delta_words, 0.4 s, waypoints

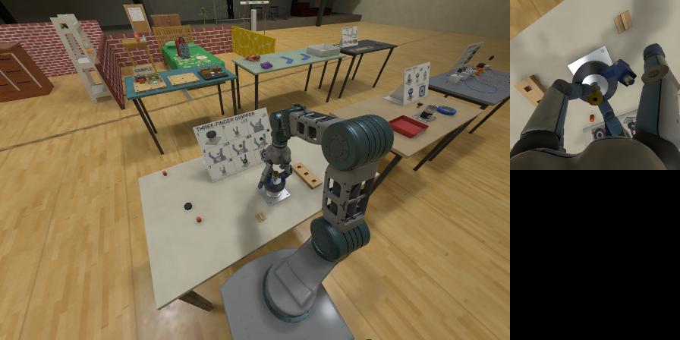R 94 569 524, 0 100 0, -74 0 67, 23, tips 0 -20 158, 107 0 151, 0 22 158, -107 0 151. Base. Head -24 47. Camera 721, 0 73 69, 100 0 0

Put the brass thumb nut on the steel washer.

R down 7 near 1 close 15t500504498i500500500m500493497r499500500 B500500500
